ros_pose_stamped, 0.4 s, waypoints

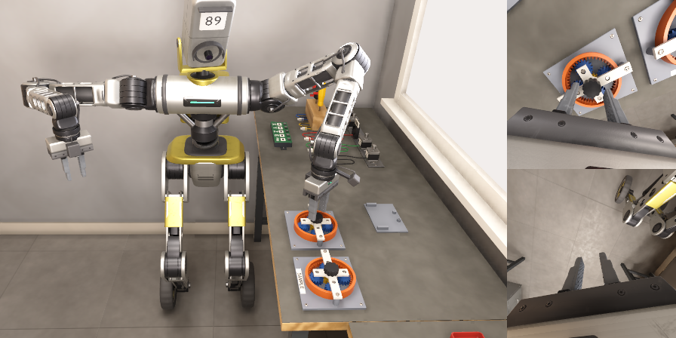R 289 -360 116, 0 0 -100, -54 84 0, 30. L 412 332 68, 0 0 -100, 73 -68 0, 46. Base. Camera 1363 63 773, -86 7 -51, 6 100 4
right_pose: {position: {x: 0.2893, y: -0.3604, z: 0.1164}, orientation: {x: -0.279, y: 0.960, z: 0.000, w: 0.001}}
right_gripper: {position: 0.0296}
left_pose: {position: {x: 0.4122, y: 0.3320, z: 0.0677}, orientation: {x: 0.916, y: 0.401, z: 0.001, w: 0.002}}
left_gripper: {position: 0.0457}
base: {forward: 0.0000, left: 0.0000, turn_left: 0.000}

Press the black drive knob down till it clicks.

right_pose: {position: {x: 0.2893, y: -0.3604, z: 0.1162}, orientation: {x: -0.279, y: 0.960, z: 0.000, w: 0.001}}
left_pose: {position: {x: 0.4125, y: 0.3327, z: 0.0557}, orientation: {x: 0.916, y: 0.401, z: 0.001, w: 0.002}}
base: {forward: 0.0001, left: 0.0000, turn_left: 0.000}
